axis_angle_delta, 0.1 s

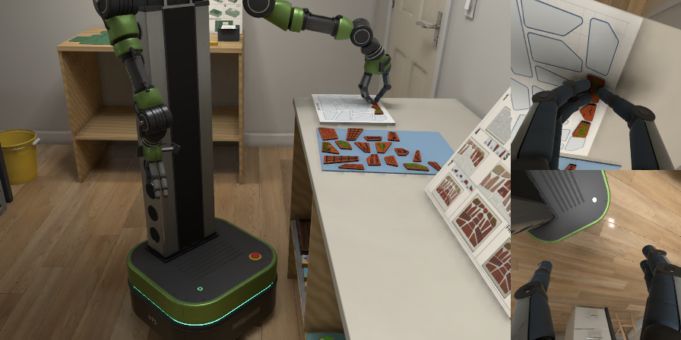R 57 -218 650, 12 -9 -99, 94 -32 14, 126, tips 0 -75 146, 12 74 147, -12 74 147. L 363 494 851, 0 1 -100, 59 80 1, 9, tips 0 11 144, 12 -16 146, -12 -13 146. Base. Camera 1210 -949 1347, -63 64 -43, 71 70 1

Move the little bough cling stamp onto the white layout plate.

right position: 0.0 0.0 0.0; rotation: 0.03 1.00 0.04 0.1; index: 0.0 0.0 0.0; middle: 0.0 0.0 0.0
left position: -0.1 0.0 -0.1; rotation: -0.99 0.16 -0.04 0.1; gripper: 3.4; thumb: 0.0 1.6 0.2; index: 0.0 -0.8 0.1; middle: 0.0 -1.1 0.1
base: 0.0 0.0 0.0
